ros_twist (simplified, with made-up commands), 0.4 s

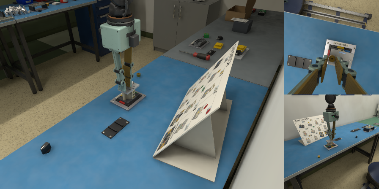R 709 394 106, 0 0 -100, 44 90 0, 25. Base. Camera 865 -277 553, -10 80 -59, 99 12 -1

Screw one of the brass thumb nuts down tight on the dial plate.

twist: {linear: {x: -0.001, y: 0.001, z: -0.004}, angular: {x: 0.00, y: 0.00, z: 0.01}}
gripper: {position: 0.015}
cmd_vel: {linear: {x: 0.000, y: 0.000}, angular: {z: 0.000}}
